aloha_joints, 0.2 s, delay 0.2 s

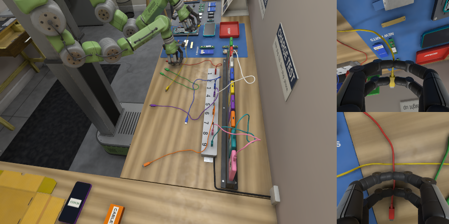R joints -41 2 55 42 132 111 -73, 501 97 4, 24 -6 -97, -23 -97 0, 0, tips 19 -5 131, 18 5 132, -18 7 131, -18 -6 131. L joints 10 5 25 102 147 122 24, 600 250 137, 56 -5 -82, 28 95 13, 0, tips 18 6 130, 18 -5 131, -18 -13 129, -18 11 130. Torso joints 676. Base. Camera 708 -840 756, -21 59 -78, 98 17 -14
[0.169, 0.088, 0.440, 1.777, 2.558, 2.123, 0.411, 0.00, 0.018, 0.006, 0.130, 0.018, -0.005, 0.131, -0.018, -0.013, 0.129, -0.018, 0.011, 0.130, -0.709, 0.030, 0.968, 0.742, 2.311, 1.939, -1.277, 0.00, 0.019, -0.005, 0.131, 0.018, 0.005, 0.132, -0.018, 0.007, 0.131, -0.018, -0.006, 0.131, 0.676, 0.000, 0.000, 0.000]

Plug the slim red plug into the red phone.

[0.169, 0.089, 0.439, 1.776, 2.558, 2.123, 0.411, 0.00, 0.018, -0.015, 0.111, 0.018, 0.027, 0.099, -0.018, 0.018, 0.104, -0.018, -0.020, 0.103, -0.708, 0.032, 0.958, 0.742, 2.317, 1.928, -1.272, 0.11, 0.019, -0.020, 0.132, 0.018, 0.019, 0.132, -0.018, 0.021, 0.132, -0.018, -0.020, 0.132, 0.676, 0.000, 0.000, 0.000]
